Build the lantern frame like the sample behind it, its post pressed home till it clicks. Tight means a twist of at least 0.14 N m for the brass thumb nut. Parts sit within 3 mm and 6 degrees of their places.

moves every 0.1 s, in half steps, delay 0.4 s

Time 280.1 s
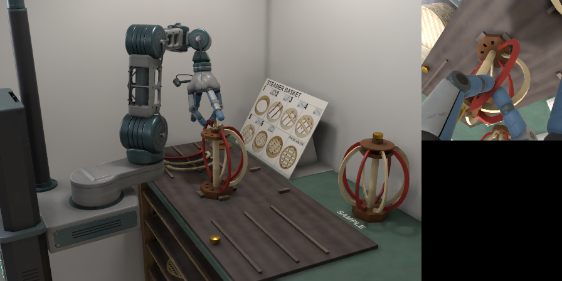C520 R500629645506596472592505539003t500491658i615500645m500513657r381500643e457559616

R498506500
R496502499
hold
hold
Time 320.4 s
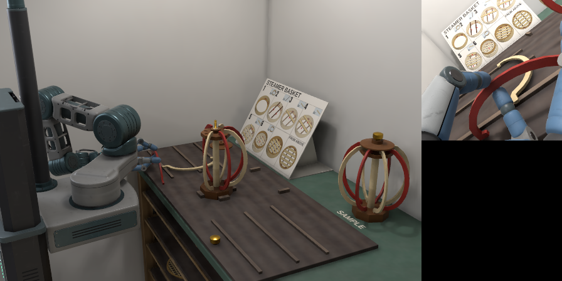C520 R450670678596498529505599489011t500485658i609500649m500515658r390500649e371612647

Ri508500494r492500494
Ri506500495r495500496
R500500500500500502500m500501500
R498498500498500510500
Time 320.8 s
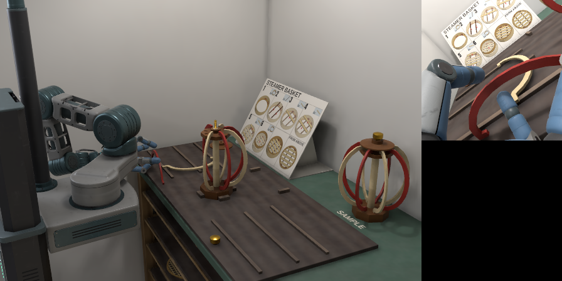C520 R450670678596498529505599489037t500471657i616500644m500527657r383500644e371612647

R498494500495500523500r499500499
R497488497492502541500
R497486497489502557500
R498486501485504564500
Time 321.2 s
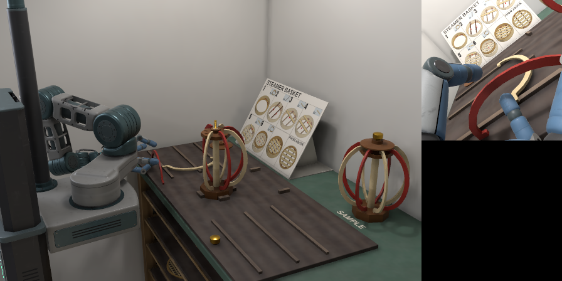C520 R450670678596499529505599488039t500470657i623500639m500529657r377500639e371612647

R501486506483506566500
R502488511481508563500e683410456
R503488513481508557500
R506490512484506541500
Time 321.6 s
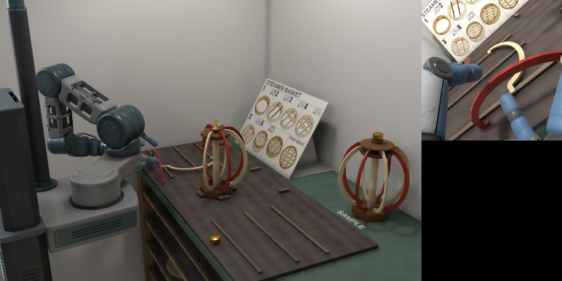C520 R449669678592527527477596483040t500470657i623500639m500529657r376500638e384589644

R501494513489504528500
R501498513487506528500
R505496515484508535500
R504500528475510547500
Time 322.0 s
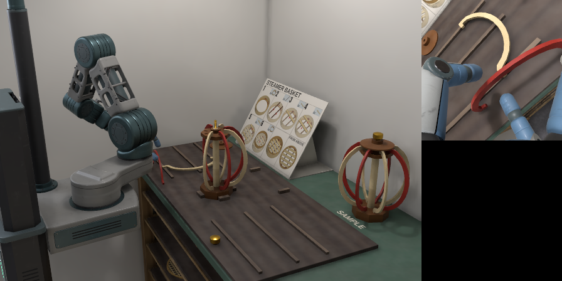C520 R449667680568571515433570473040t500470657i623500639m500529657r376500638e423566634

R501502541468510556500
R498506553464510555500
R495512556466510548500
R494520544476506533500
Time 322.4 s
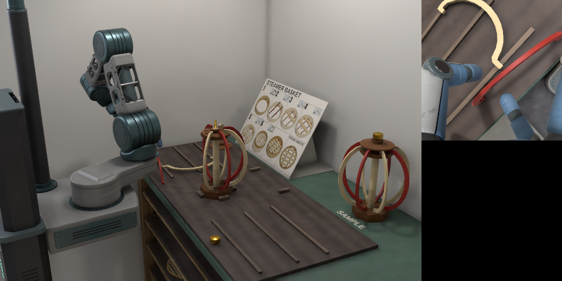C520 R449667682550587503418548470040t500470657i624500639m500529657r376500638e435564633

R499526522485504521500
R499528504493502511500
R501526496
R499516496
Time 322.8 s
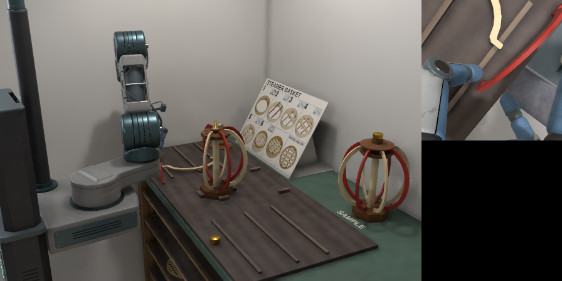C520 R447668691518596481405511469040t500470657i624500639m500529657r376500638e442568643

hold
R500500500
hold
hold
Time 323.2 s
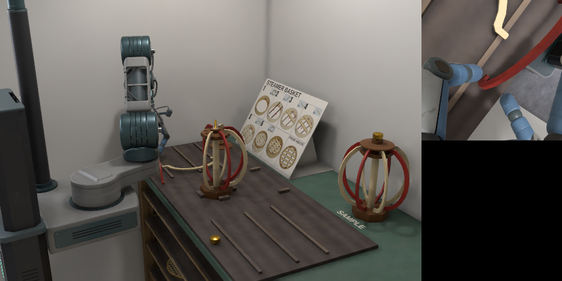C520 R447674694508596474404500470040t500470657i624500639m500529657r376500638e445573650

R502500499500502500500
R502502499500504500500t500504500m500495500
R502502500500504500500
Rt500504500m500495500
Rt500504500m500495500
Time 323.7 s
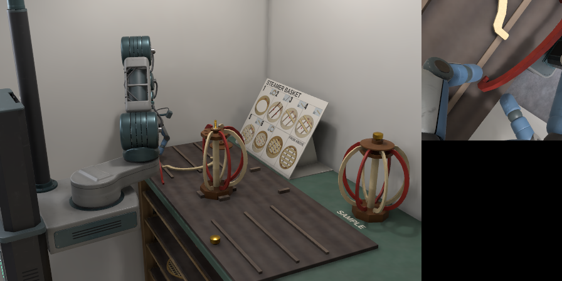C520 R447674693508596474404500471040t500470657i624500639m500529657r376500638e445572650

Rt500504500m500495500
Rt500504500m500495500
Rt500505500m500495500
Rt500504500m500495500
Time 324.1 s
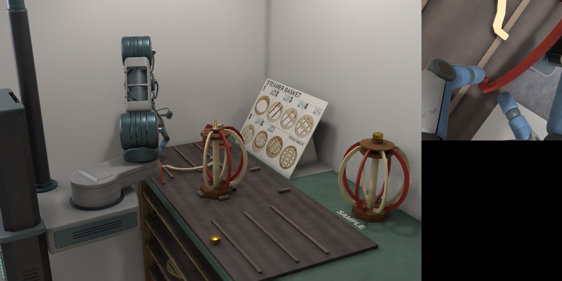C520 R447675694508596474404500473031t500475657i624500639m500525657r376500638e445573650

Rt500505500m500495500
Rt500505500m500495500
Rt500505500m500495500
Rt500505500m500495500
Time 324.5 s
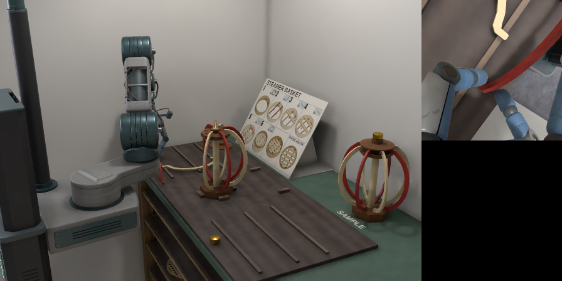C520 R447675694508596474404500473018t500481657i624500639m500518658r376500638e445573650

Rt500505500m500495500
Rt500505500m500495500
Rt500501500m500498499
Rt500503498i499500501m500493496r501500501
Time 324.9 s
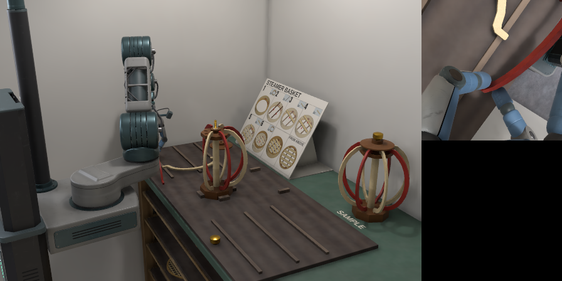C520 R447675694508596474404500473006t500487657i624500639m500512658r376500638e445573650

Rt500505496i495500504m500490493r505500505
Ri493500506m500490494r507500506
Rt500507497i493500506r507500506
Ri493500505m500491496r507500505
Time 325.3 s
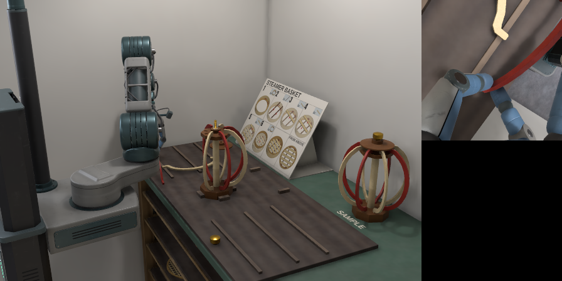C520 R447675694508596474404500473003t500489658i624500639m500511658r376500638e445573650

Ri493500505r507500505
R500498498t500506497i493500505r507500505
R501488496504500501500i493500505m500490495r507500505
R502474492510502502500i493500505r507500505
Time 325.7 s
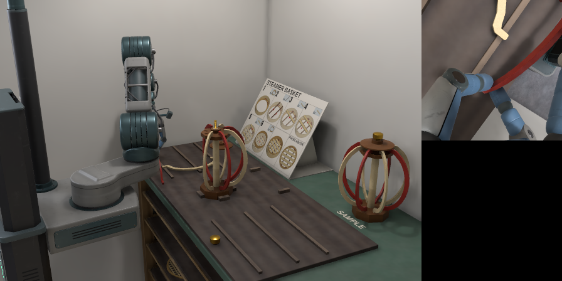C520 R447675694508596474404500473001t500489657i617500644m500510657r383500644e445573650

R503450486518502504500
R505430481523504507500i495500503r502500501
R507418471525514506500i498500501r498500498
R509416461523524505500i499500501r497500498
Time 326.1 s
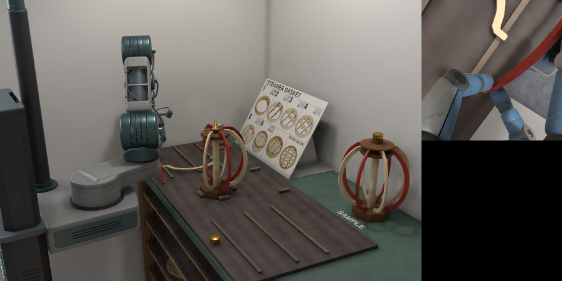C520 R448672693507597477404500473001t500490657i611500649m500510658r392500651e446571647

R513416445518542504500i497500502r502500501
R516418430512558503500i497500502r505500503e527476383
R520422414506574501500i501500499r504500502
R523426403502586500500
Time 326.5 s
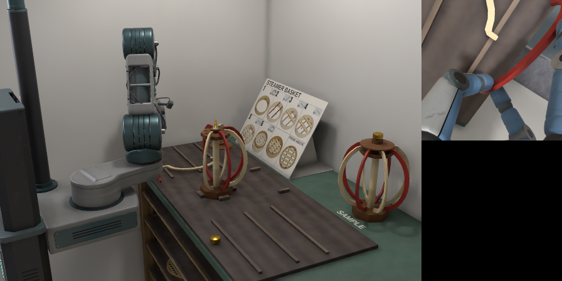C520 R449656687502600494401501483001t500490657i607500651m500510658r393500651e451562625

R523432401500586498500i501500499r502500501
R523438403499578498500i497500501r503500501
R518448414501564496500i496500502
R514458429501548494500i495500503r503500501
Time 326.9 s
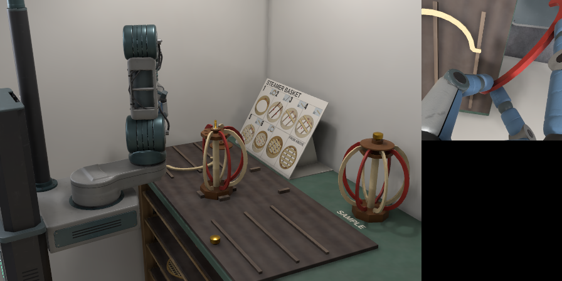C520 R452639670500600502406500534001t500490657i606500652m500510658r397500653e455558599

R509472451499532496500i494500503r503500501
R508482467499520498500
R506486475499514498500
R509484471501514496500
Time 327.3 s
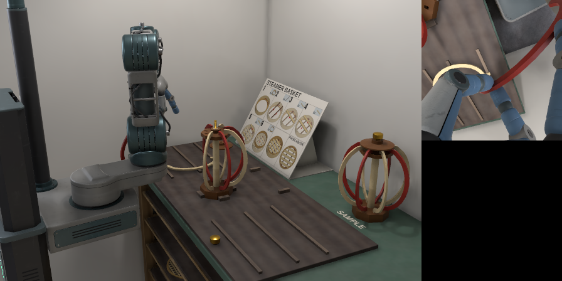C520 R456629654504600504430500571001t500490657i604500653m500510658r400500654e458561582

R522480458504520493500
R536476445504524491500
R548476443504524491500
R557482452504518491500
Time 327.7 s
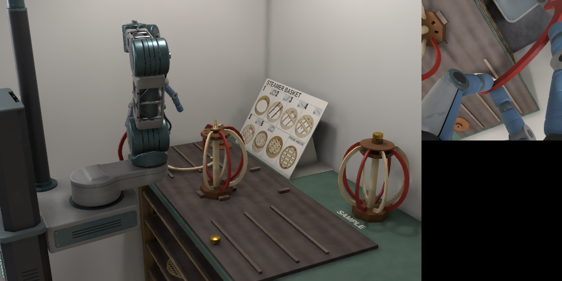C520 R458624645507600504443501582001t500490657i598500655m500510658r402500655e466563575

R566488464504512491500
R573492470504506491500e477498456
R574496474504504491500
R569498477504504491500
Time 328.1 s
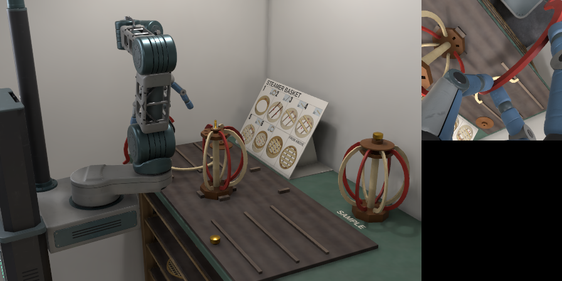C520 R468619634513599506456500590001t500490657i598500656m500510658r403500655e467560568

R555502484
R537506490501502494500
R524510493
R518514494
